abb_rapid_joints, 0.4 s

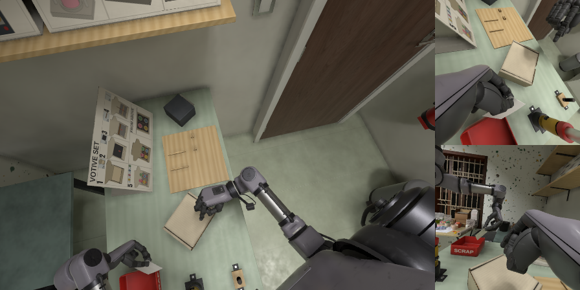R joints -19 -3 102 77 -78 -64, 264 -6 198, -17 73 -66, 54 63 55, 0, tips 21 44 81, 20 47 124, 5 43 74, -11 40 67, -27 38 60. L joints -7 12 102 43 -105 -8, 260 233 175, -75 -22 -63, -63 52 57, 0, tips 15 -41 124, 21 -53 125, 5 -53 124, -12 -43 56, -28 -40 51. Torso joints 703. Base. Camera 205 -34 990, 29 -22 -93, -60 -80 0
T_ROB_R: MoveAbsJ [-18.9,-2.9,102.1,77.0,-78.4,-63.7], vmax, fine, tool0;
T_ROB_R: g_MoveTo 0.0;
T_ROB_R: Set_thumb [20.8,43.9,80.6];
T_ROB_R: Set_index [20.4,46.8,124.4];
T_ROB_R: Set_middle [5.0,43.4,74.4];
T_ROB_R: Set_ring [-11.3,39.7,66.6];
T_ROB_R: Set_little [-27.1,37.7,59.9];
T_ROB_L: MoveAbsJ [-7.3,12.3,101.8,43.4,-104.7,-7.6], vmax, fine, tool0;
T_ROB_L: g_MoveTo 0.0;
T_ROB_L: Set_thumb [14.9,-41.5,123.6];
T_ROB_L: Set_index [20.9,-52.6,124.7];
T_ROB_L: Set_middle [5.0,-53.1,124.5];
T_ROB_L: Set_ring [-11.7,-42.6,56.0];
T_ROB_L: Set_little [-27.7,-40.0,50.7];
Set_torso [702.6];
Set_base [0.0,0.0,0.0];

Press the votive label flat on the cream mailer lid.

T_ROB_R: MoveAbsJ [-18.8,-2.8,102.1,77.1,-78.4,-63.6], vmax, fine, tool0;
T_ROB_R: Set_thumb [20.7,44.0,80.6];
T_ROB_R: Set_index [20.2,47.0,124.7];
T_ROB_R: Set_middle [5.0,43.2,74.7];
T_ROB_R: Set_ring [-11.1,39.7,66.5];
T_ROB_R: Set_little [-26.8,37.0,60.1];
T_ROB_L: MoveAbsJ [-7.2,12.1,101.7,43.2,-104.9,-7.7], vmax, fine, tool0;
T_ROB_L: Set_thumb [15.9,-48.7,121.3];
T_ROB_L: Set_index [20.0,-46.2,122.1];
T_ROB_L: Set_middle [5.0,-49.6,122.4];
T_ROB_L: Set_ring [-11.6,-42.6,55.9];
T_ROB_L: Set_little [-27.3,-39.3,51.2];
Set_base [-13.6,7.0,6.6];
